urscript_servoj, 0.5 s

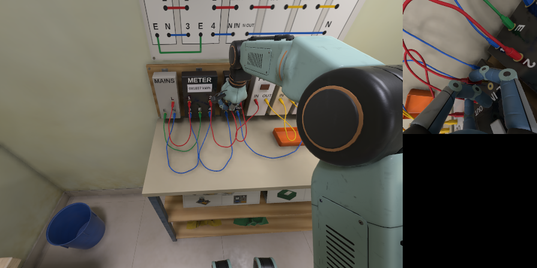R joints -6 21 72 -3 59 7, 610 60 125, 26 1 -96, 96 0 26, 18, tips 0 28 102, 12 0 130, -9 3 130. Torso joints 106. Base. Camera 75 205 535, 70 -4 -72, -6 -100 0
servoj([-0.1110, 0.3597, 1.2653, -0.0484, 1.0338, 0.1256])
rq_move(223)
set_thumb([0.000, 0.028, 0.102])
set_index([0.012, 0.000, 0.130])
set_middle([-0.009, 0.003, 0.130])
set_torso([0.106])
set_base([0.000, 0.000, 0.0000])

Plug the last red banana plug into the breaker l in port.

servoj([-0.1300, 0.3509, 1.3054, -0.1417, 0.9533, 0.3487])
rq_move(250)
set_index([-0.001, 0.000, 0.123])
set_middle([0.005, 0.002, 0.119])
